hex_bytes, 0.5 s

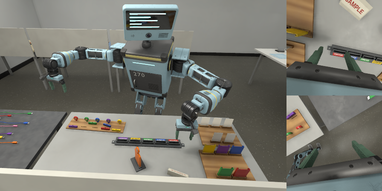R -649 619 1018, 0 100 0, -95 0 33, 110. L 242 695 613, 0 100 0, -100 0 5, 70. Base. Camera 816, 0 55 83, 100 -1 0

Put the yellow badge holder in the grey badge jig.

8008008008008008000008C12887C97FC7FE7F25D1800800800
